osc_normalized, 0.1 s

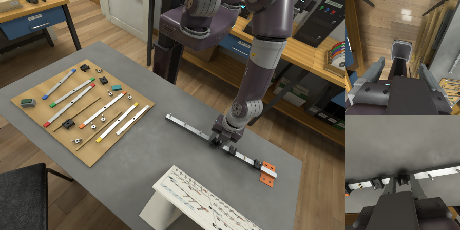R 384 -438 36, 0 0 -100, -99 -11 0, 40. L 350 25 321, 0 0 -100, 0 -100 0, 94. Base. Camera 323 -825 593, -22 54 -81, 81 56 16

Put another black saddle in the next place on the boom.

[-0.001, 0.002, 0.027, 0.000, 0.000, 0.000, 0.15, 0.000, 0.000, 0.000, 0.000, 0.000, 0.000, -1.00, 0.000, 0.000, 0.000]
